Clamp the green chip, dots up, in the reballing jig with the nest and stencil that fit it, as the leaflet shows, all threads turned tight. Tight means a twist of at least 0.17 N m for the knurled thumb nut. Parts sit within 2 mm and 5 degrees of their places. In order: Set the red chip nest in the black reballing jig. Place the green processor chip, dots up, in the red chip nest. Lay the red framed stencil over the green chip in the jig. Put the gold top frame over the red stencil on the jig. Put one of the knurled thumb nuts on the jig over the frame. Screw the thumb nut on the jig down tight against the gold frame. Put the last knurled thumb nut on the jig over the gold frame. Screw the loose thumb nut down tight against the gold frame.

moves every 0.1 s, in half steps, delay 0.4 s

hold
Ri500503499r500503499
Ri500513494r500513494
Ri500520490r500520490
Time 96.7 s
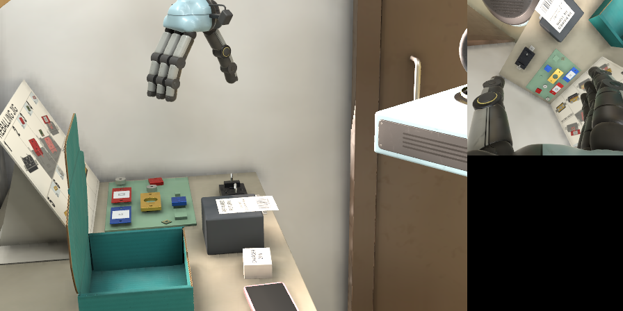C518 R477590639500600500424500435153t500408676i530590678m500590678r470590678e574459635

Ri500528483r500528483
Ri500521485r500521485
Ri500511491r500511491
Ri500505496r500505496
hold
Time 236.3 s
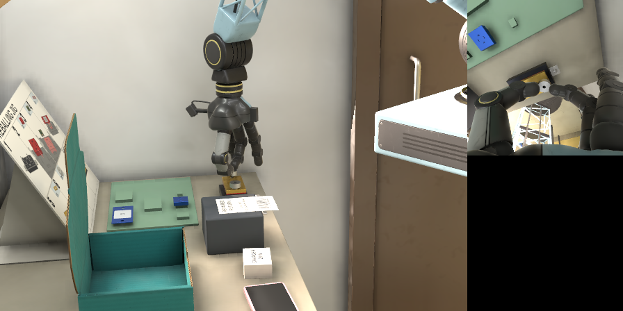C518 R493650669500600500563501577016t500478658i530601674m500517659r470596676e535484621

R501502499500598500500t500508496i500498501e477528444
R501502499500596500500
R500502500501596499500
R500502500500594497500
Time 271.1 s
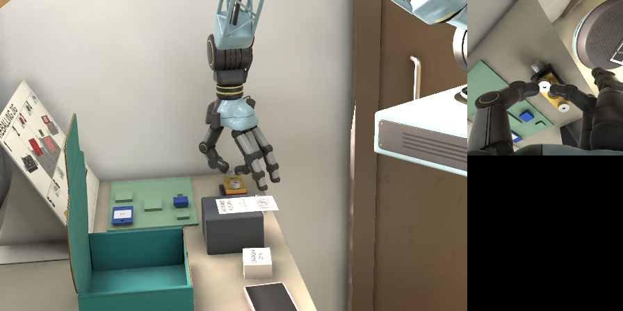C518 R493651668499600499572500430017t500478658i530595676m500518660r470598675e522503588

Rt500506497m500490495r500499500
Rt500502499m500496498
Rt500499500m500501500r500501500
Rr500501500
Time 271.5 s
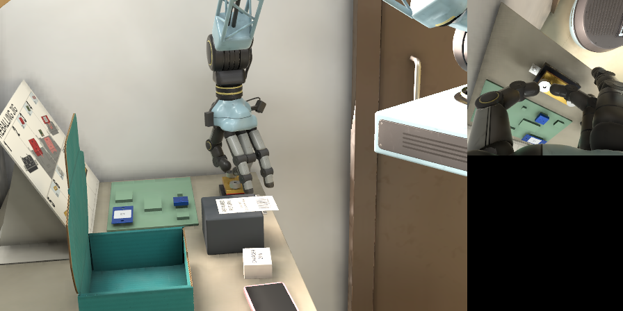C518 R493651668500600500559500419017t500478659i530595676m500518660r470598675e522505585

R500502500t500499500m500502500
Rt500498500
Rt500496500m500503500
Rt500492500i500508496m500506500r500507496
Rt500494500i500519490m500506500r500514491
Rt500497500i500520488r500519487
Ri500516489r500517487
Ri500512491r500512491
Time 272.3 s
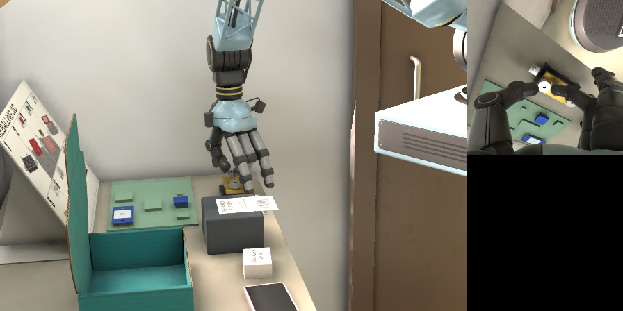C518 R493651668500600500560500420025t500474658i530596675m500522660r470600675e522505586

R500498500500496500500i500509493r500508494
R499490501500466500500
R499480504500430500500i500502498
R497470506500408500500e526456531
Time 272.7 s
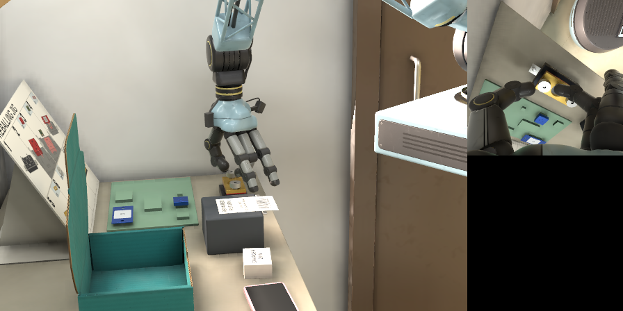C518 R493651668500600500560500420032t500471658i530619662m500526660r470620660e522505586

R496466501500404500500i500501499e528454531
R497476497500404500500e526458534
R500490497500406500500e520464540
R501500499500406500500e517470542
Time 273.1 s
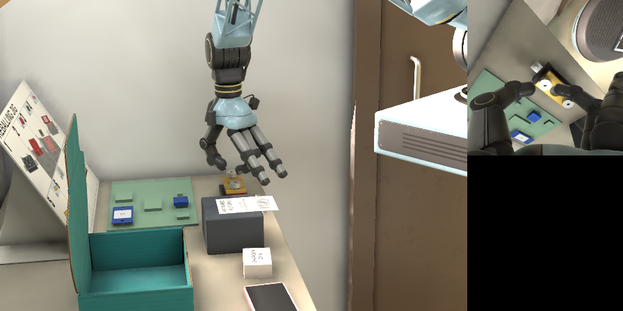C518 R493647669500600500588500453032t500471658i530624658m500526660r470624657e525498590

R500500497500406500500
R503508497499406499500
R504522501499410499500
R504534504500410500500
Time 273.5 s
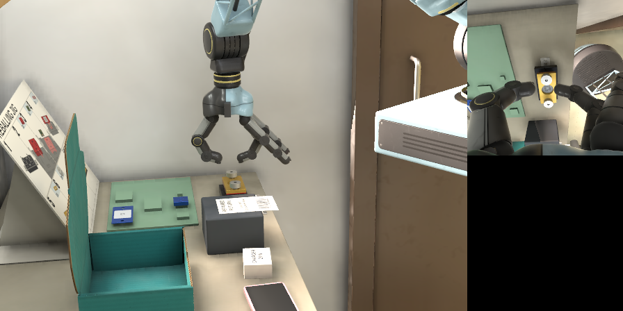C518 R492644668500600500597500523032t500471658i530625657m500526660r470624657e530490598

R504540504499410501500e497502562
R504532504499426501500
R500518503500462500500
hold
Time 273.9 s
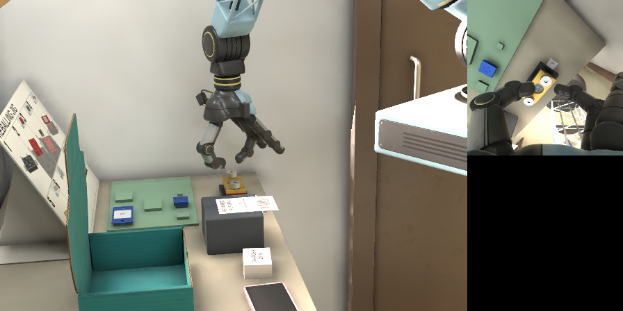C518 R493648668500600500566500575032t500471658i530625657m500526660r470624657e532487610

hold
hold
Rt500504500m500497500
Rt500505500m500495500
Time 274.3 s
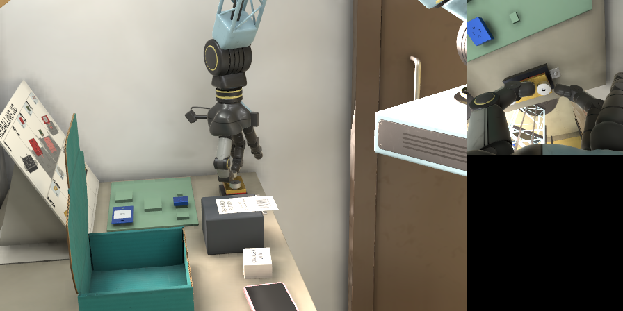C518 R493653669500600500529500596032t500471658i530624657m500526660r470624657e531488616

Rt500505500
Rt500504500m500495500
Rt500498500m500495500
Rm500495500
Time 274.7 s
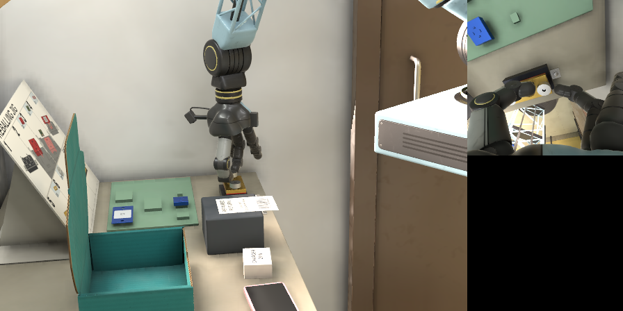C518 R493653669500600500529500596030t500472658i530624657m500525660r470624657e531488616

Rt500501499m500497499
Rt500508496i500496503m500489494r500497502
Rt500514493i500493506m500480488r500494505
Rt500514493i500492506m500479487r500493506
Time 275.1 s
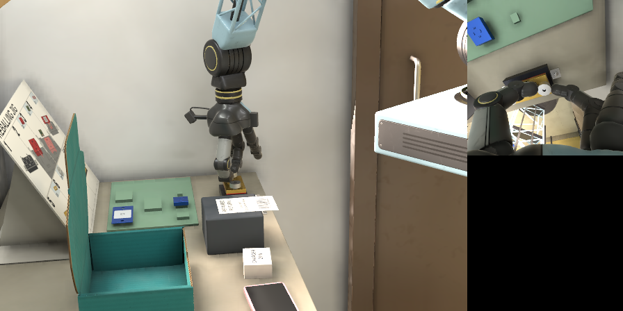C518 R493653669500600500530500596022t500474658i530624658m500519660r470624657e531488616

Rt500512495i500492506m500483491r500492506
Rt500508497i500492506m500489495r500492506
Rt500507497i500492505r500492506
Ri500492505m500489495r500492505
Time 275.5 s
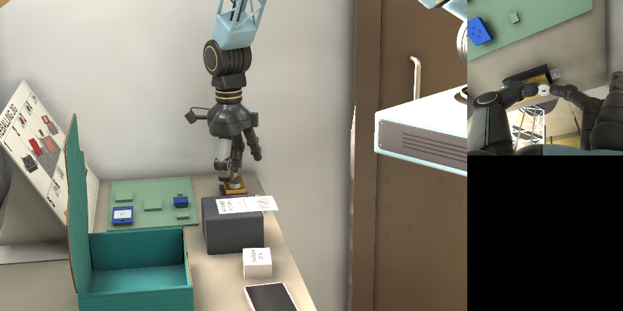C518 R493653669500600500530500596017t500477657i530618662m500517659r470619661e531488616

R503498500499518501500i500492505r500492505
R503498500500560500500i500492505r500494504
R501500499500590500500i500492505m500488494r500494504
R501500499500600500500t500510495i500494503m500485492r500496502
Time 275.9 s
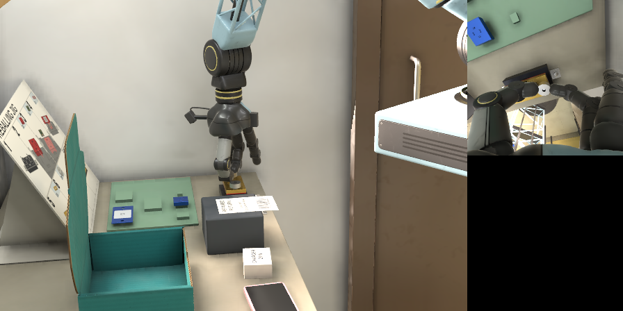C518 R493653669500600500531500595018t500476658i530607670m500517660r470608670e531488616

R501500499500596500500t500512494m500482490r500499500
R501498499500584500500t500513493i500498501m500480488r500500499e484524451
R501498499500570500500t500515492i500497501m500477486r500498501
R500498500500558500500t500515492m500476486r500496502
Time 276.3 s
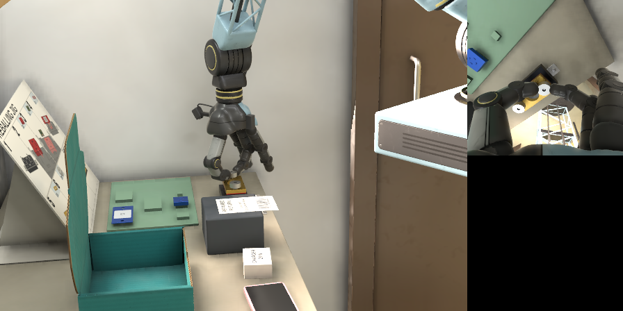C518 R493653669500600499577501564018t500477658i530599675m500517660r470602674e528491609

R500498500500552500500r500495502
R501498499501546499500t500513494i500498501m500480489
R500498500501542499500t500509495i500496502m500485492r500495502
R500498500500538500500t500508496i500497501m500487493r500495502
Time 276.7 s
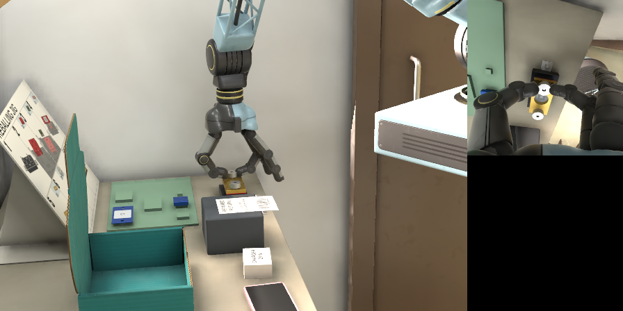C518 R493653668500600499600500510017t500477658i530595676m500517659r470599675e525495601

R500500500501536501500t500510495i500499500m500484491r500497501
R500500500500536500500t500511494i500502499m500481489
R501498499500530500500t500513493m500479488r500501500
R500500500t500514492m500477486
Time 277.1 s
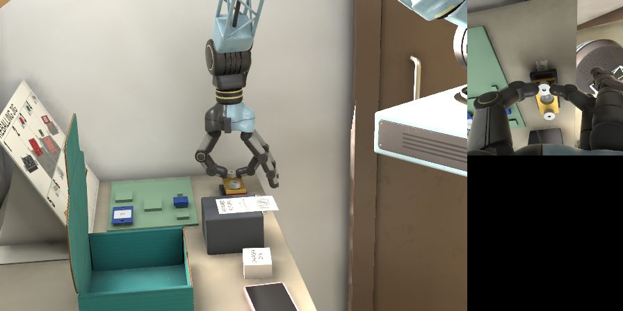C518 R493653668500600500598500483017t500477658i530592678m500518660r470594677e524498596

Rt500515492m500476485r500501500
R500498500500502500500
Rm500476486
hold
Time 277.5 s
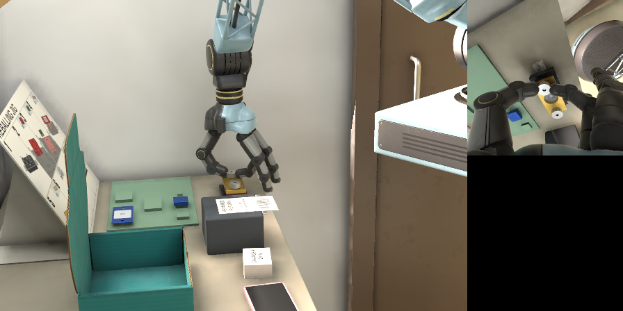C518 R493653668500600500593500464017t500477658i530593677m500517660r470594677e523500594

R500498500500506500500
R500500500500518500500e496508487
R500500500500530500500
R500498500500536500500
R500498500500530500500
R500498500500516500500
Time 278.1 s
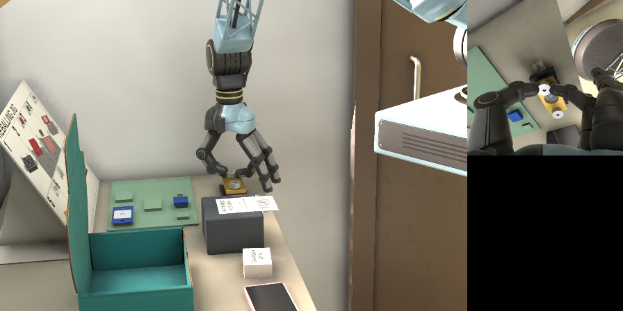C518 R493653668500600500592500461017t500477657i530594677m500517659r470594677e523501593

hold
hold
Rt500509495m500485492
Rt500502499m500497499
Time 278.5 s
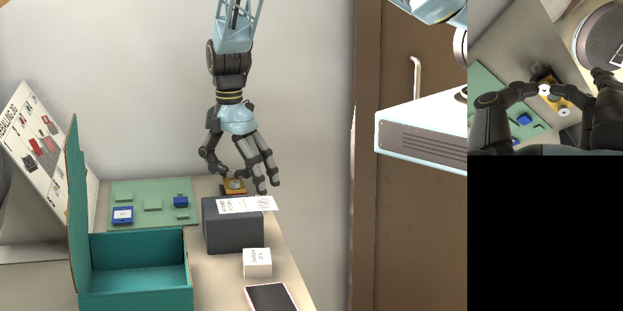C518 R493653668500600500582499443017t500477657i530594677m500518659r470594677e522502591

Rt500499500m500499500
Rm500499500
Rt500499500m500500499
Rm500500499
Rt500496499m500503499
Rt500495499m500503499
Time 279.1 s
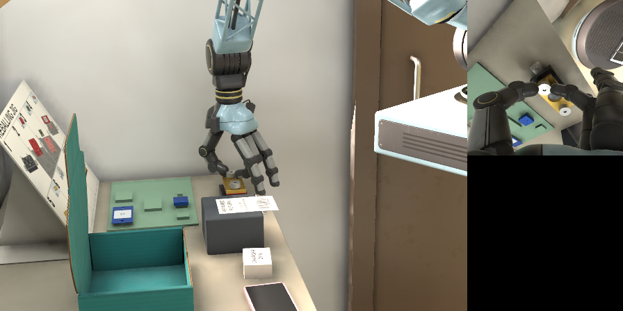C518 R493653668500600500582499442020t500476658i530594677m500519660r470594677e522502591

Rm500503499
Rt500499500i500510495m500503500r500510495
R501494499t500502501i500517491r500517491
R501480499i500520488m500501501r500521488
R500462500i500516489r500516489
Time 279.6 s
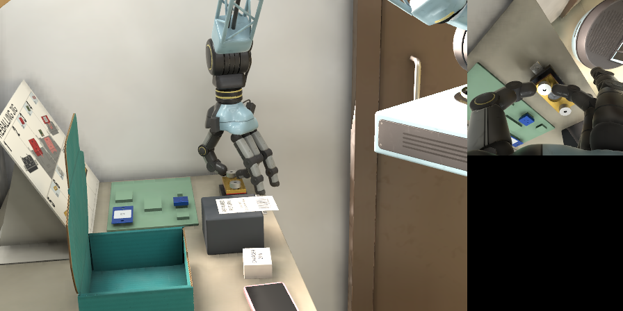C518 R493653668500600500581500442029t500471657i530594677m500523659r470594677e522502591

R501444501i500514490r500512491e527470484
R501432501r500505496e532466479
R500426500i500506495e537462480
R500426500500500500500i500503498r500505496e537464483
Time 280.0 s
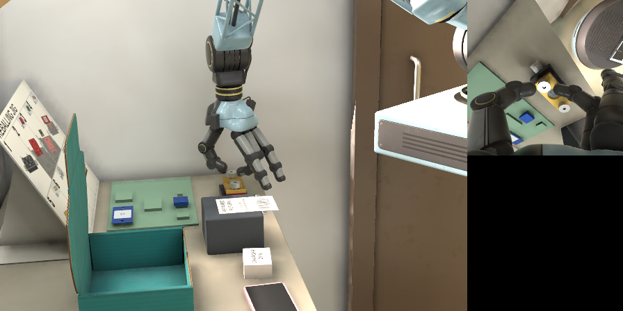C518 R493647668500600500581500442029t500473658i530615664m500525660r470616664e524500590

R500430500r500504496e535466484
R500440500e530472487
R499458501r500504496e520482491
R500474500i500501499r500503497e511490494
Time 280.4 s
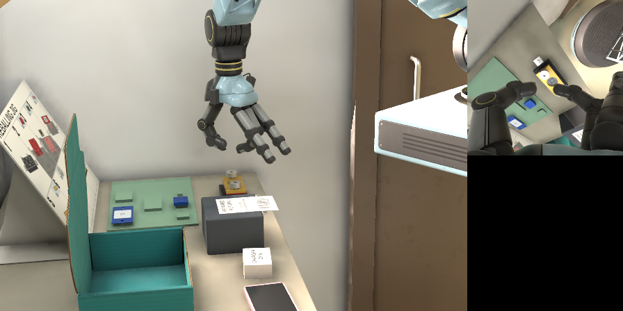C518 R493633668500600500581500442028t500473658i530624658m500525660r470621660e532492586

hold
hold
Rr500503497
hold
